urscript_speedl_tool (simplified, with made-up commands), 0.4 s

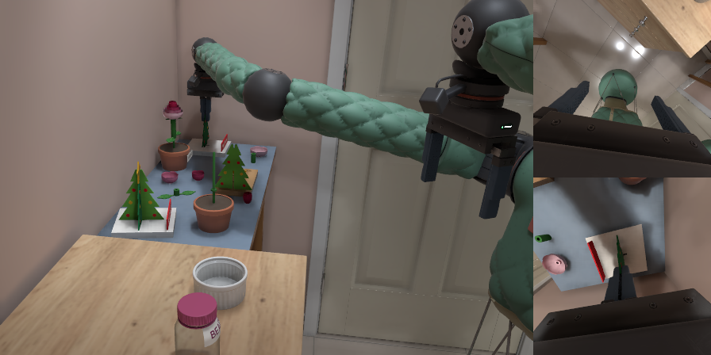R -177 457 1556, 0 100 0, -99 0 10, 2. L 272 267 615, 0 100 0, -35 0 94, 110. Base. Camera 568, 2 39 92, 100 -5 0

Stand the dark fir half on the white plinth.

right: speedl(in_tool([0.000, 0.000, 0.022, 0.00, 0.00, 0.00]), a=5)
right: rq_move(255)
left: speedl(in_tool([0.000, 0.000, 0.000, 0.00, 0.00, 0.00]), a=5)
left: rq_move(0)
set_base([0.000, 0.000, 0.000])
